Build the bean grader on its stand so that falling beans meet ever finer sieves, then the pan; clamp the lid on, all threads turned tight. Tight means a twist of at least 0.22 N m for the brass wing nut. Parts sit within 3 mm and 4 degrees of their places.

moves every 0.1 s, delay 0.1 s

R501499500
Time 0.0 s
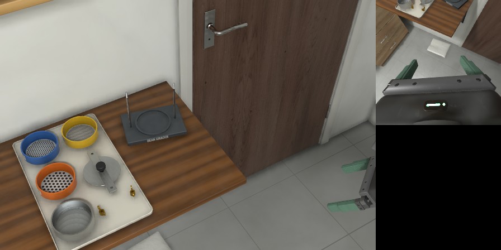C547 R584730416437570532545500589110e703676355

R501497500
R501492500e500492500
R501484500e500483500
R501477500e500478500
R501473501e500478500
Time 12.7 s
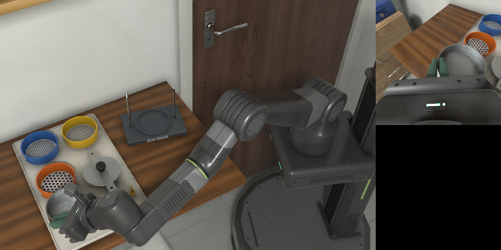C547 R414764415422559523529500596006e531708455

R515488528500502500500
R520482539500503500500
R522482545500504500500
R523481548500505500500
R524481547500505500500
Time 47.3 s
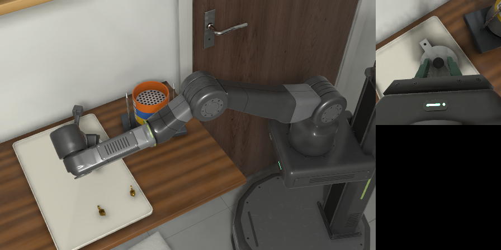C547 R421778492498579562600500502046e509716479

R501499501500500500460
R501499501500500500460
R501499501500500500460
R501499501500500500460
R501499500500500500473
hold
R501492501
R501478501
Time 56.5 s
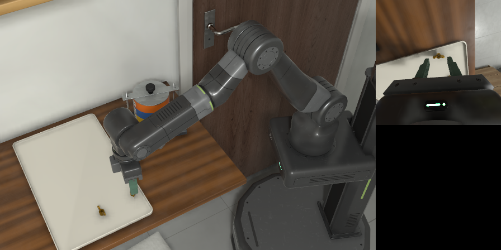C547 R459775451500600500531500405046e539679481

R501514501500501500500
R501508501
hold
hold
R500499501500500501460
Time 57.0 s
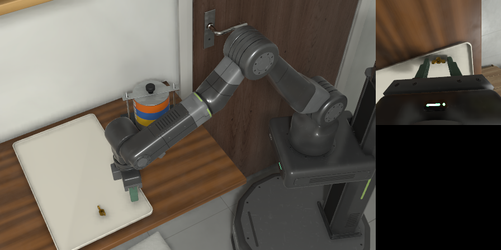C547 R459782451501600500528500404046e537681480

R500499501500500501460
R501499501500500500460
R501499501500500500465
R501497501
R501490500
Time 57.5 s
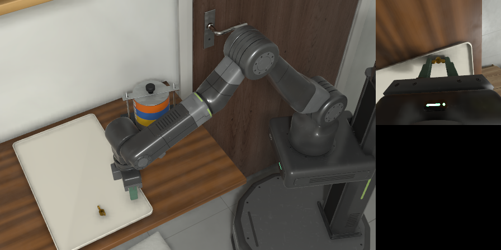C547 R459782451500600500528500404034e537681480

R501482500
R501479501
R501480501
R501487501
hold
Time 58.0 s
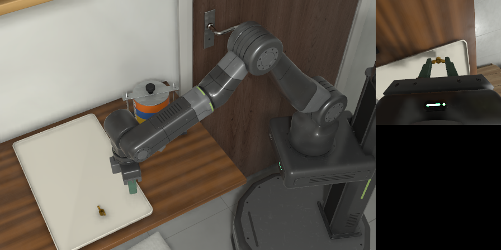C547 R459774451500600500528500404034e539679481

hold
hold
R500491513
R499481526500501500500
R498473538
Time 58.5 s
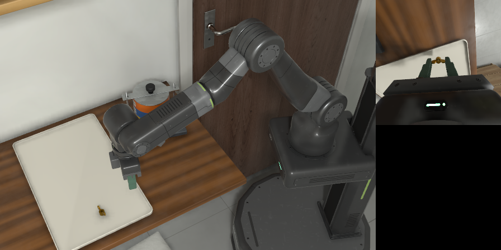C547 R459772453500600501528501404034e540678483

R497471542500502500500
R497469545
R498469545500501500500
R498469545500501500500
R497469544500502500500
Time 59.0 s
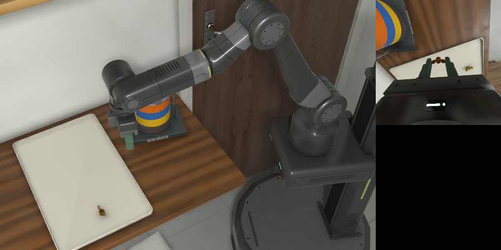C547 R457755477500600500526500403034e544670495

R497469544
R497470545501501500500
R498473547501502500500
R497478547500502500500
R498488541
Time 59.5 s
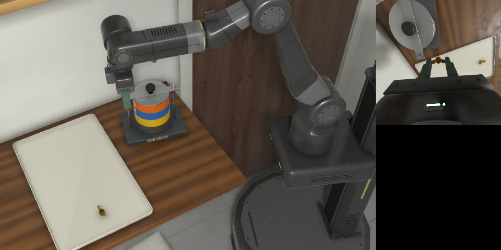C547 R455741499500600500523500403034e546667506

R498497533
R500501518
R501500506
hold
R501499499500501500500
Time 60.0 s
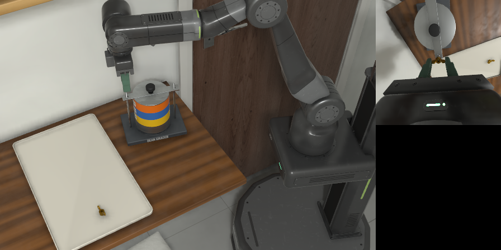C547 R453738513500600500522500403034e545666511

hold
R501500500500500500500
hold
R501501500
R501503500
R500505500
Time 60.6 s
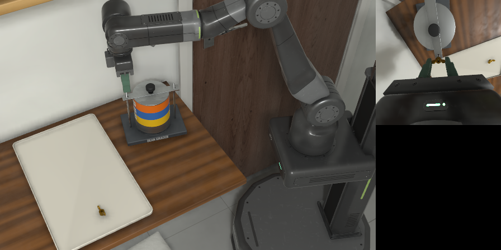C547 R453738513500600500522500402034e545667511

R500505500
R501504500
R501503500
R501504500
R501505500
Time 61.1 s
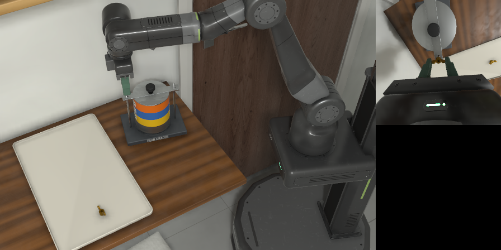C547 R453741513500600500522500402034e545667511

R501504500
R501504500
R501504500
R502504500
R502504500
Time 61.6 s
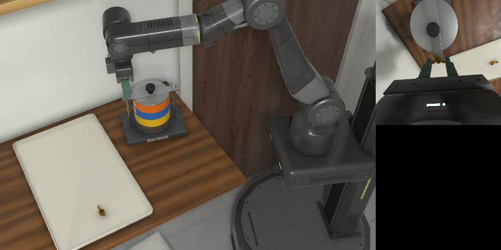C547 R453744513500600500522500402034e544667511

R502503500
R502502499
hold
hold
R502501499500523499500
R502501499500546499500
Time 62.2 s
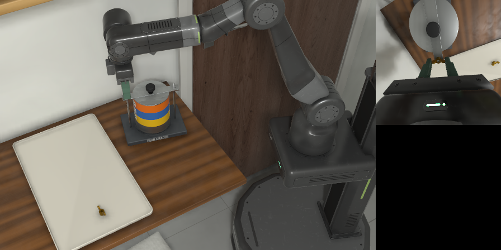C547 R453745513500600500522500402034e544667511

R502501499500555500500
R502501499500552500510
R502501499500533500500
hold
hold
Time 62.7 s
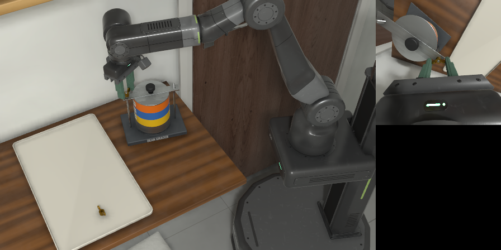C547 R453745513500600500447500416034e544667511

R501501499
hold
R502499499
R508498494
R512497490
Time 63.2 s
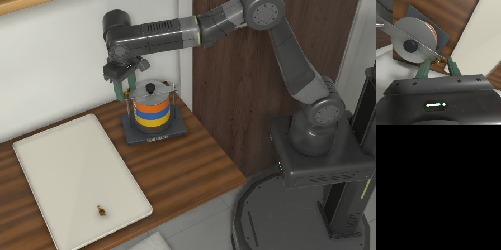C547 R453746513500600500443500418044e544667510

R509497492
R504499497
hold
hold
hold
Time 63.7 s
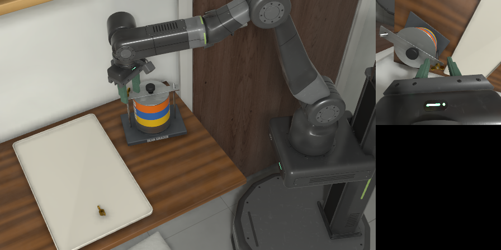C547 R457745510500600500443500418044e547666510

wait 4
R495499489
R489499480
R487501481
R487500489
R484499500
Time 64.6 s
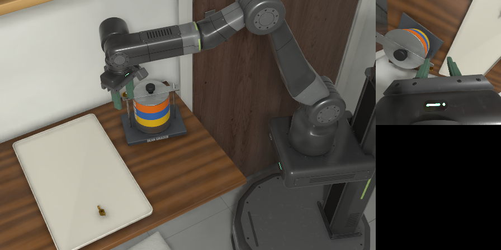C547 R452745503500600500443501418044e543668507

R481499510
R484500515
R489500516
R501499517
R510499517
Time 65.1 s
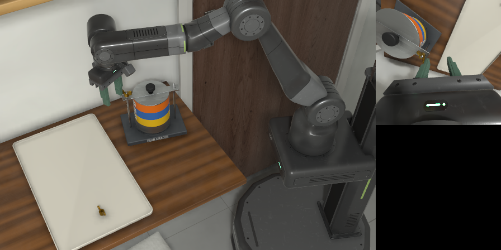C547 R444745508500600500443500418044e536673508

R515499512
R517499504
R521499492
R522499484
R514498482
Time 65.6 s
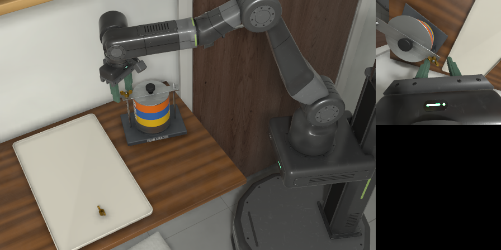C547 R451745511500600500443500418044e542668510

R502499484
R493500485
R488500488
R483500497
R480500507
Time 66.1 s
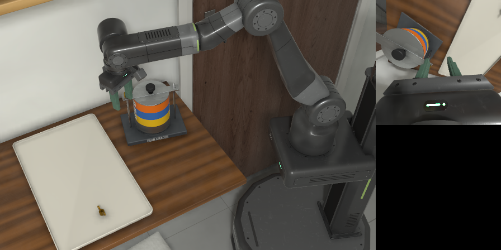C547 R451745503500600501443501418044e542669506

R483500514
R488499516
R499499518
R509499517
R514499512
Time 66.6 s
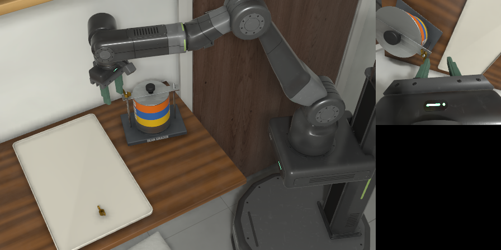C547 R444745509500600500443500418044e536673508

R516499506
R520499494
R523499485
R516499482
R504499483
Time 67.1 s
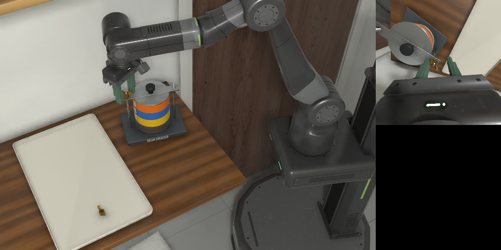C547 R454745508500600500443500418044e544667509

R494500485
R489500487
R484500495
R481500505
R483500513
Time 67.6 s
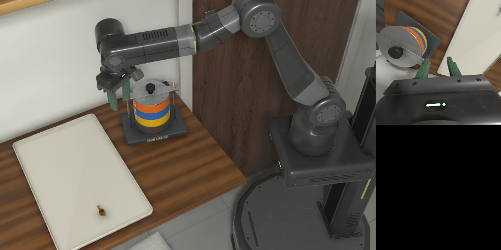C547 R449745503500600501443501418044e541670506

R487499516
R496499518
R506499517
R512499513
R515499508
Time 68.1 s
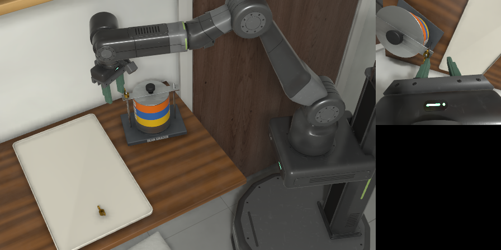C547 R446746511500600500443500418043e537672509

R521499497
R524499486
R518499482
R507499483
R496500484
